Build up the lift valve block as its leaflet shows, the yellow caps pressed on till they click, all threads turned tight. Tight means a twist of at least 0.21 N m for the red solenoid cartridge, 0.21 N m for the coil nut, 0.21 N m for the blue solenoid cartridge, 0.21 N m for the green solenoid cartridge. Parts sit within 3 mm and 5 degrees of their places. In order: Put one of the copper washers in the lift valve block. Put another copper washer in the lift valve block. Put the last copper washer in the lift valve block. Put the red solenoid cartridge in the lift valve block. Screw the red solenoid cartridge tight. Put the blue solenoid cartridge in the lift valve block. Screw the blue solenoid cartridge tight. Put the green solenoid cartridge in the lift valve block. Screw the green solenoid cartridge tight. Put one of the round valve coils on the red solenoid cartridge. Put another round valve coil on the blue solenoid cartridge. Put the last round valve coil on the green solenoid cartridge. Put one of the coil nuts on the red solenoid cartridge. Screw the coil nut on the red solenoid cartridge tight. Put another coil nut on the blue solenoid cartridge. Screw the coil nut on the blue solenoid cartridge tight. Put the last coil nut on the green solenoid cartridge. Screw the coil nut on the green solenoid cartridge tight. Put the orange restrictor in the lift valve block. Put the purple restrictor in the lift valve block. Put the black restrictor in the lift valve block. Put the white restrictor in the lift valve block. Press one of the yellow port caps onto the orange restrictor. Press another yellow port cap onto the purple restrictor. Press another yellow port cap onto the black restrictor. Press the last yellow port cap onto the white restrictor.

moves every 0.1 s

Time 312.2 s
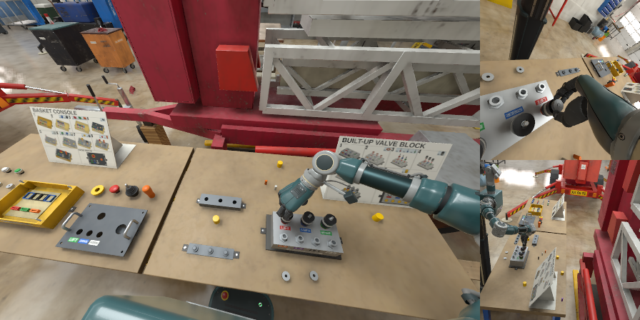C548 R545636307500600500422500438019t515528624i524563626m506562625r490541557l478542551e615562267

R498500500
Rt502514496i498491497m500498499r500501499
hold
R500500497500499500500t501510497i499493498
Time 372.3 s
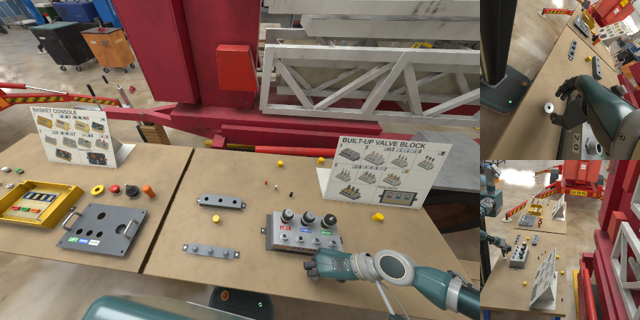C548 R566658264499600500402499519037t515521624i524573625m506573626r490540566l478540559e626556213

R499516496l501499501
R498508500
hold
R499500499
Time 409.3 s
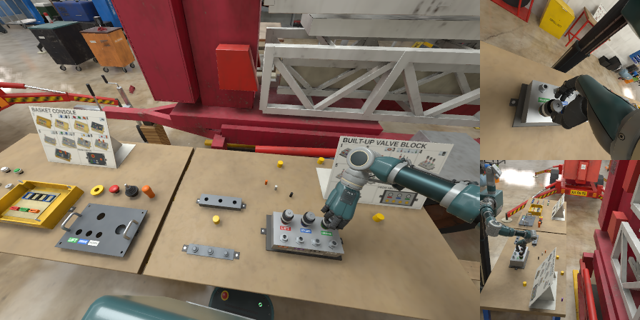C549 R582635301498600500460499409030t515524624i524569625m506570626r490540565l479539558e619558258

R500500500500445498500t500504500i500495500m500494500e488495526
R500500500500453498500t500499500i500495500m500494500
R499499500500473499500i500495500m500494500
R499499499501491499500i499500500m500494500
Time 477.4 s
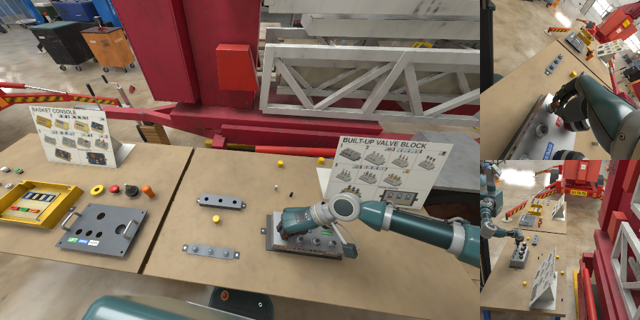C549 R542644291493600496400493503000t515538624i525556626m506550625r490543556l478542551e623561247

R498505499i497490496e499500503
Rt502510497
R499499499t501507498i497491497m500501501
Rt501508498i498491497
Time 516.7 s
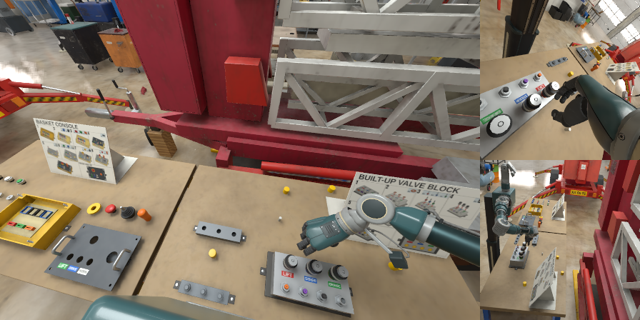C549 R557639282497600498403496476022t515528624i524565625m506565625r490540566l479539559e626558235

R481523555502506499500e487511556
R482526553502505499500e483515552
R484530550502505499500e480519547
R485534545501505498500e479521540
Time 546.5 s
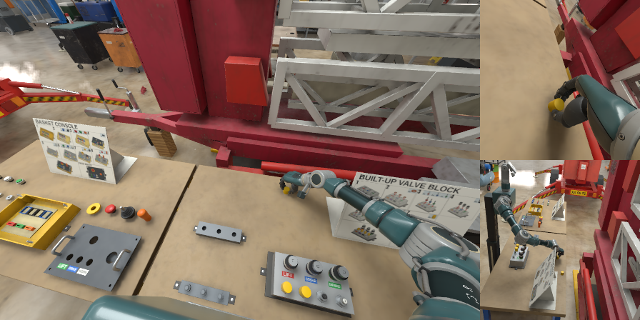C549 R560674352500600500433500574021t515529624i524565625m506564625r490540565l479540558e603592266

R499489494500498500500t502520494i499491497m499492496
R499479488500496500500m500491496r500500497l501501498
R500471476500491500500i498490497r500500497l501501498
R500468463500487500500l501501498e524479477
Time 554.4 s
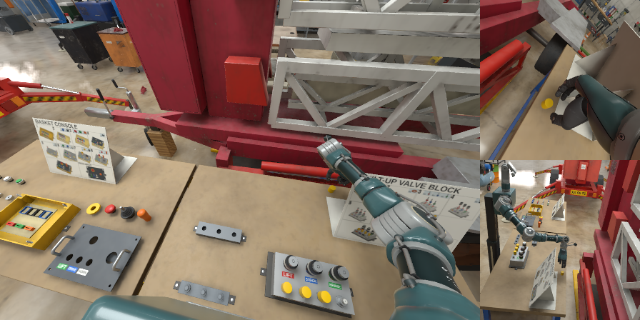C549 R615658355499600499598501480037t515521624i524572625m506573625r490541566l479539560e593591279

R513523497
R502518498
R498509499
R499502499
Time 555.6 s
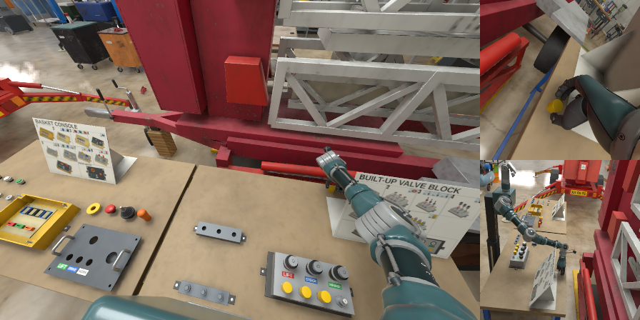C549 R618673354500600500598500478037t515521624i524572625m506573625r490541566l479539560e587595281

R499504499500500500500t500504500i500496500m500496500
R499502498t500504500m500496500
Rt500504500i500496500m500496500
Rt500503500i500496500m500496500
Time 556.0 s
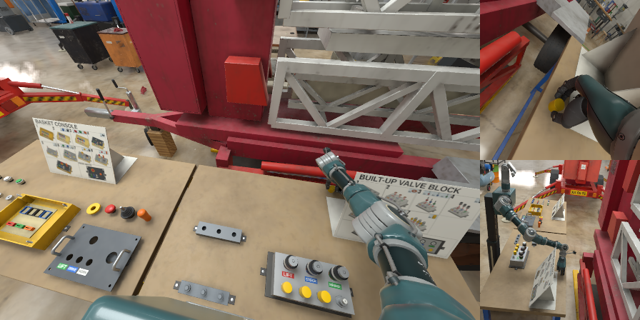C549 R618674354500600500598500478027t515526624i524567625m506568625r490541566l479539560e586596281

Rt500503500i500496500m500496500
Rt500503500i500496500m500496500
Rt500499500i499501500m500496500
Rt500501500i499500500m500499500
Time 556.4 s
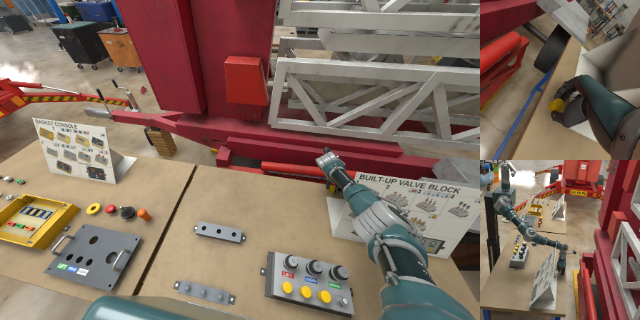C549 R618674354500600500598500478024t515526624i524566625m506564625r490541566l479539560e586596281

Rt501509498i499496499m500498499r500500499l500501499
Rt501516496i499493498m500495498r500500497l501500497
Rt500509498i500496499m500497499l501500497
R499498498t500509498i499495499m500496498r500500497l501500497
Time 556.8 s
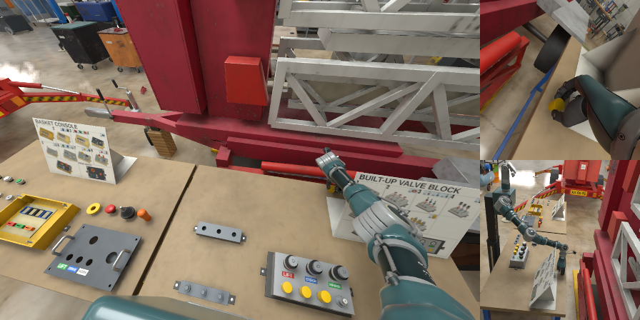C549 R618674354500600500598500478022t515528624i524565625m506564625r490540563l479539557e586596281

Rt501511497i499494499m500495498r500500497l501500497
Rt501513496i499493498m500494497
Rt501514497i499492498m499493498r500501497l500500498
Rl500500498
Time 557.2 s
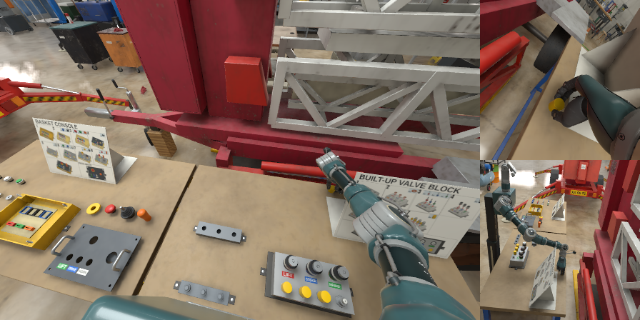C549 R619674354500600500598500478021t515529624i524565625m506564625r490541560l479539554e586596281

R497492499t501514496r500501497l500501498
R494480499t501515496i499492498
R484471500500498500500m500493497r500501498l500501499e513491496
R466468503500494500500t501516495i499491497l500501499
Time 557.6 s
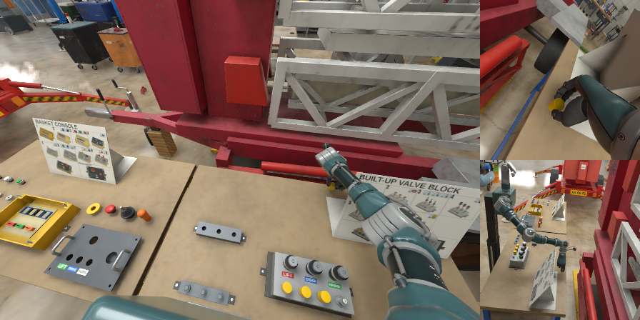C549 R614666354500600500598500481020t515529624i524565625m506564625r490542557l479540552e590594279

R453466501500487500500t501518494i499490497m500491496
R450463494499479500500t501519494r500501499l500501499
R454464483499471500500i498490497
R457468474500465500500e533488470
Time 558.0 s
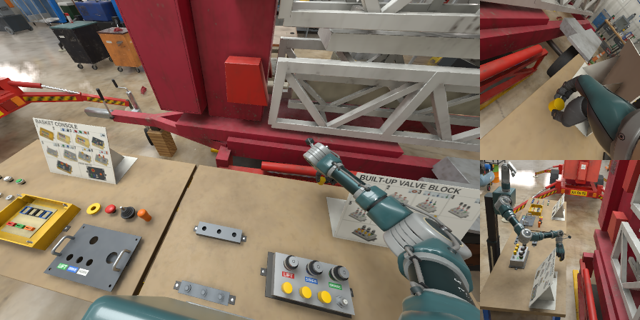C549 R594651350501600500599499515020t515529624i524564625m506563625r490543556l478541551e599592272

R461472467500460500500
R465474463499457500500
R471476460499456500500
R478477458500455500500
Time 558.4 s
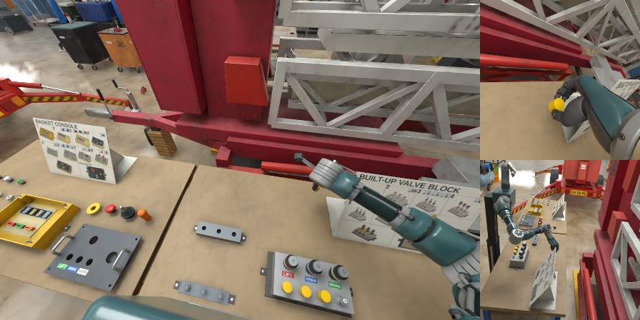C549 R581640335501600500571499571020t515529624i524564625m506563625r490543556l478541551e613584256

R483478456500455500500e531464446
R486478454499455500500
R487478453499455501500
R488479452500455501500
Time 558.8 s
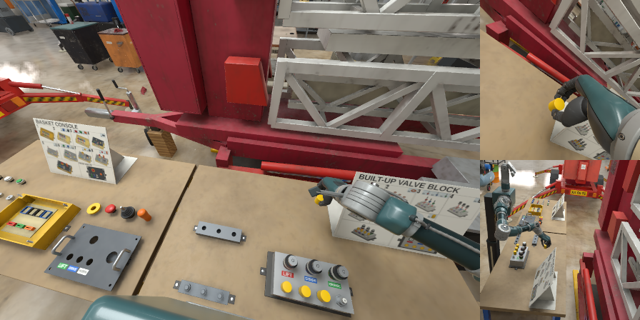C549 R575631316501600499512501599020t515529624i524564625m506563625r490543556l478541551e624569233

R490481453500457501500
R491485458500460500500
R493488463500463500500
R494491467500465501500
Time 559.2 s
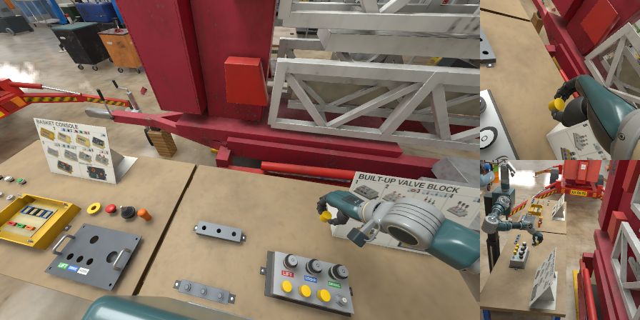C548 R572625298501600499456501590020t515529624i524564625m506563625r490543556l478541551e626554214

R495494470500467501500
R496497472501467500500
R497499473501465500500
R499500473500464501500
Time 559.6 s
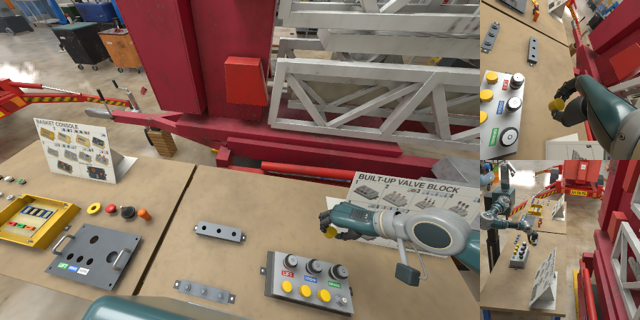C548 R571624286501600500418501557020t515529624i524564625m506563625r490543556l478541551e625547206

R501501473500461501500
R502502471500457500500
R503503470500456500500
R505504470500456500500
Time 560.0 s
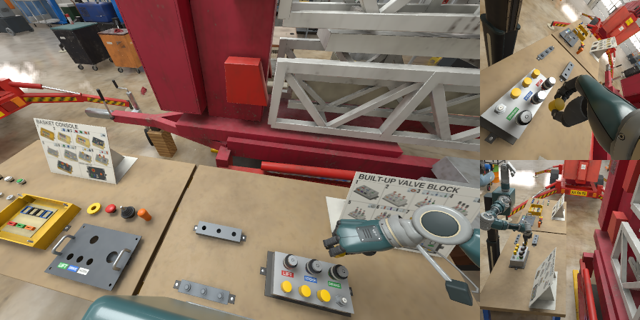C548 R572625273500600500400500498020t515529624i524564625m506563625r490543556l478541551e625548207

R507506468500455500500
R509508465499455499500
R510514459499461499500
R511522455500468499500
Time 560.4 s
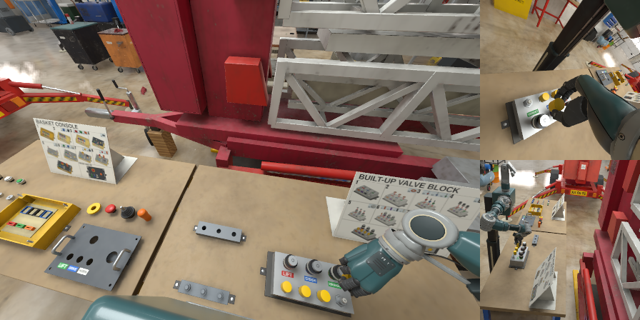C549 R576629256500600500419500441020t515529624i524564625m506563625r490543556l478541551e625549209

R509530463500479500500
R505536477499489500500
R502533491
R500525498
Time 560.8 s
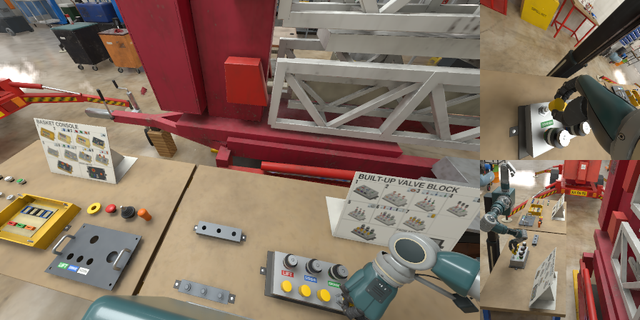C548 R578643248500600499429499430020t515529624i524564625m506563625r490543556l478541551e625551210

R499514500
R498505500
hold
hold
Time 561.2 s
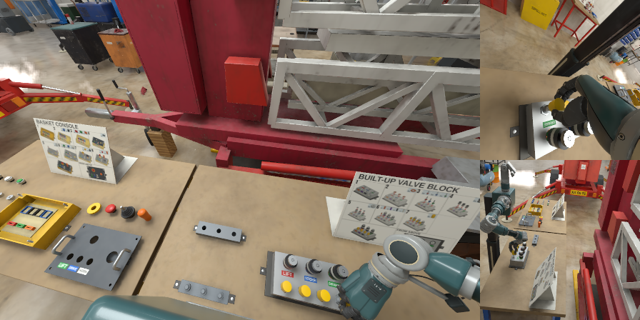C548 R578646248500600499429499430020t515529624i524564625m506563625r490543556l478541551e626553211

hold
hold
R499500500
hold
R499500500
R499500500
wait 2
R500501500499500499500
R501502500498500499500
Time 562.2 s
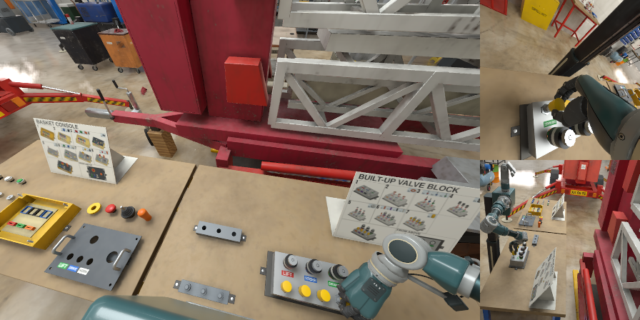C548 R579646248500600498429499430020t515529624i524564625m506563625r490543556l478541551e626553212

R501507500
R500512500499500500500t500519494i498489497m500492497
R499513500
R499512500
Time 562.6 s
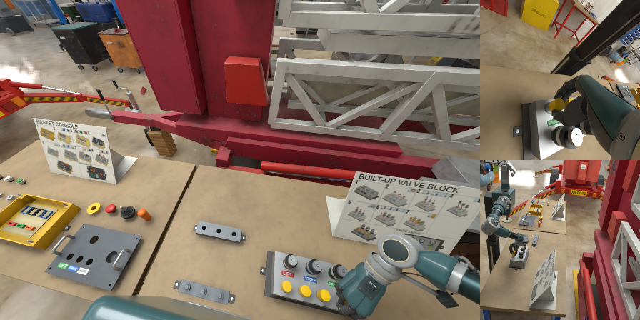C548 R579651249500600497429498430020t514529624i523564625m506564625r490543556l478541551e626556214

R499510499
R499510498
R499511498
R499509499
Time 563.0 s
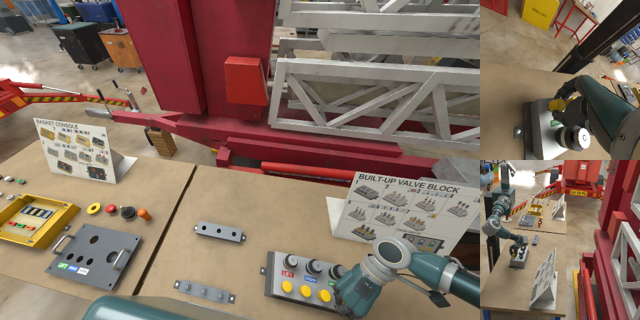C548 R579655248500600497429498430020t514529624i523564625m506563625r490543556l478541551e626559215

R499507500
R499506500
R499506500
hold
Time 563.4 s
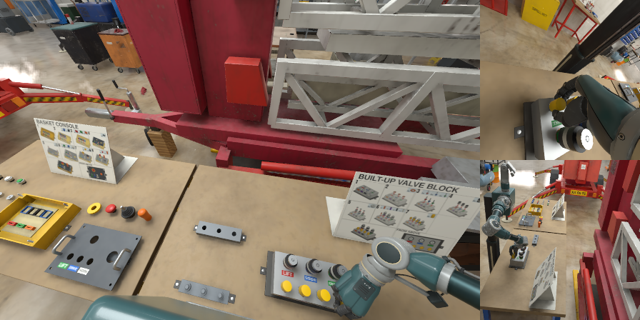C548 R580656248500600497429498430020t513529624i523564625m506563624r490543556l478541551e626559216

hold
R499504501
Rt502514496i499492498m500494499
R499503501t501505499i500497499m500498499
Rt500499500i500501500m500501500
R499502501t500499500
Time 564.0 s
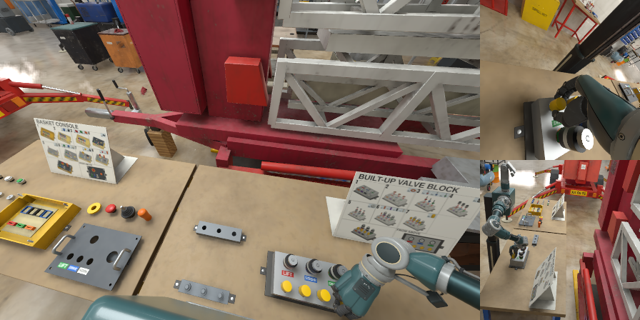C548 R579656248500600497429498430023t514528624i524565625m506565625r490543556l478541551e626560216

R499499500t500498500i499502500m500501500
R499491500t500498500i499502500m500502500
R499482500500502500500t500498500
R503476498500515500500t500493500i500508500m500508500r500498502l500499502
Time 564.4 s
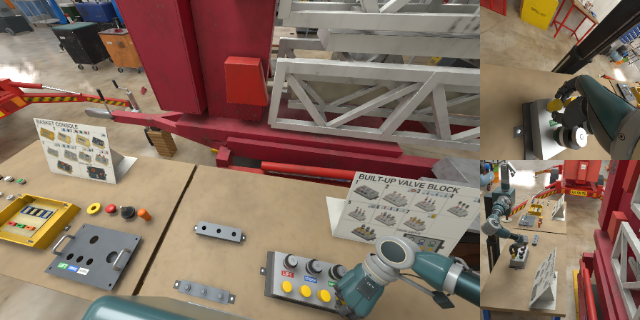C548 R579651248500600497426498433027t513525624i523568626m506567625r490543556l478541551e626557214

R508474495501528500500t501488500i500514499m500512500r500499504l501498505e496465468
R511477494501534500500i501511499r500499503l500499504e491463465
R511481494501535500500t501494500i501504500r500499506l501498503e489464466
R512485494500535500500l500499504e487468469
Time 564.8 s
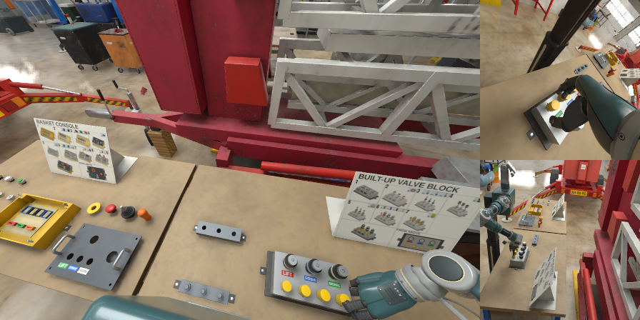C548 R585642246500600498403499477050t514515624i524580625m506579625r490541562l479539556e623543201

R512486495501536500500r500499505
R512487495501536500500r500500502l500501503
R512486495501535500500r500500502
R512487495501534500500
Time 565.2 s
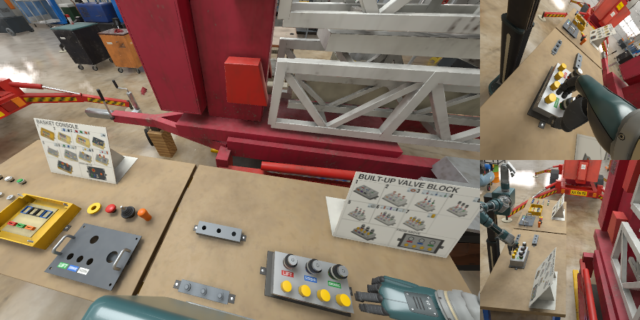C548 R590636245499600499404500529050t515514624i524579625m506579625r490540566l478539559e615530188

R513487494501535500500
R515487494501535500500
R517489493500534500500
R515495494500527500500
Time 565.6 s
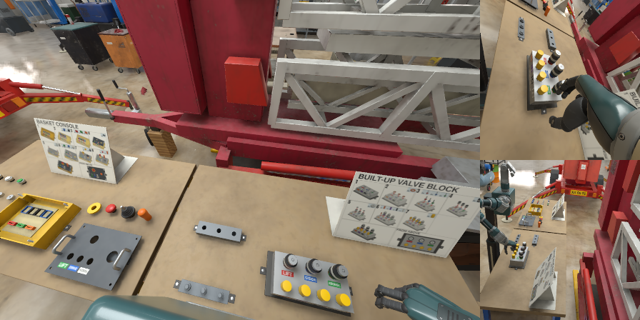C548 R598632242500600500431500572050t515514624i524579625m506579625r490540566l478539560e605523177

R511502496500519499500e488505483
R506503499500510499500
hold
R499500501
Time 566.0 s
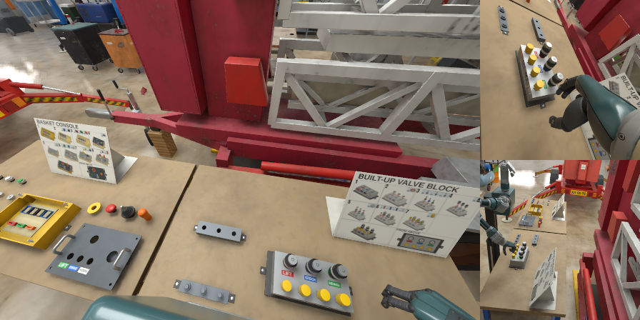C548 R600632241500600500441500581050t515514624i524579625m506579625r490540566l478539560e602524172

R498500501500500500500
hold
hold
hold
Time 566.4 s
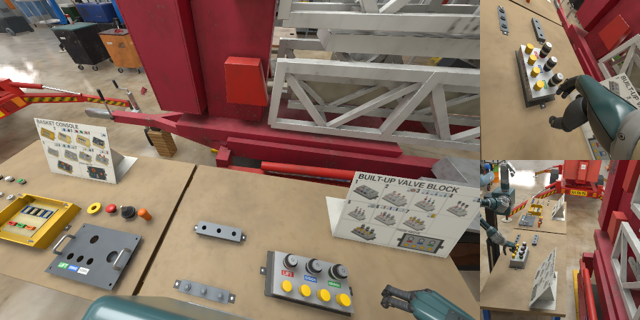C548 R600632241500600500441500581050t515514624i524579625m506579625r490540566l478539560e602524172

R499500501
hold
hold
hold
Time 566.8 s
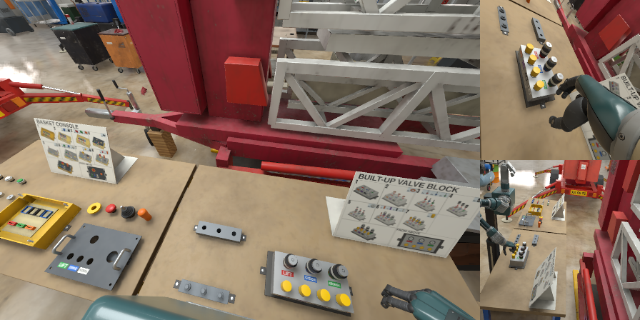C548 R600633241500600500441500581050t515514624i524579625m506579625r490540566l478539560e602524172

done
